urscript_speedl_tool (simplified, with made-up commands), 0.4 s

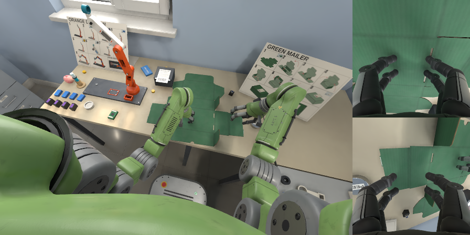R 330 633 357, -34 93 14, -93 -36 10, 60, tips 19 -38 147, 18 38 147, -18 38 147, -18 -38 147. L 39 696 392, 6 98 17, -99 3 15, 60, tips 18 38 146, 18 -38 146, -18 -38 147, -18 38 147. Base. Camera 716, 0 87 49, 100 0 0

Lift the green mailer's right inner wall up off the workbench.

right: speedl(in_tool([-0.023, -0.098, 0.095, 0.01, -0.01, -0.01]), a=5)
right: rq_move(133)
right: set_thumb([0.000, 0.000, 0.000])
right: set_index([0.000, 0.000, 0.000])
right: set_middle([0.000, 0.000, 0.000])
right: set_ring([0.000, 0.000, 0.000])
left: speedl(in_tool([-0.001, -0.001, 0.001, 0.00, 0.00, 0.00]), a=5)
left: rq_move(103)
left: set_thumb([0.000, 0.000, 0.000])
left: set_index([0.000, 0.000, 0.000])
left: set_middle([0.000, 0.000, 0.000])
left: set_ring([0.000, 0.000, 0.000])
set_base([0.000, 0.000, 0.000])
